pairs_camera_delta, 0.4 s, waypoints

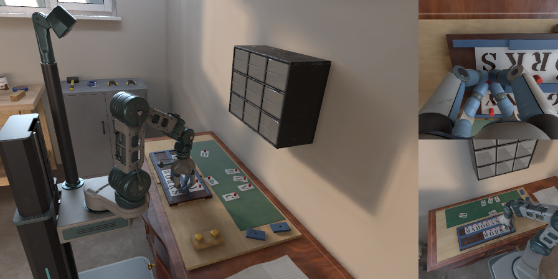R -120 216 1223, -6 91 42, 40 -37 84, 7, tips 0 -12 157, 13 0 157, 0 14 157, -13 0 157. Base. Camera 775, 4 -90 -43

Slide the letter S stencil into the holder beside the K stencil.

position x=-3 y=-4 z=+5 rotation rx=+0.1 ry=+0.0 rz=+0.0 grip=-1 thumb thumb_x=+0 thumb_y=-1 thumb_z=+0 index index_x=+1 index_y=+0 index_z=+0 middle middle_x=+0 middle_y=+1 middle_z=+0 ring ring_x=-1 ring_y=+0 ring_z=+0
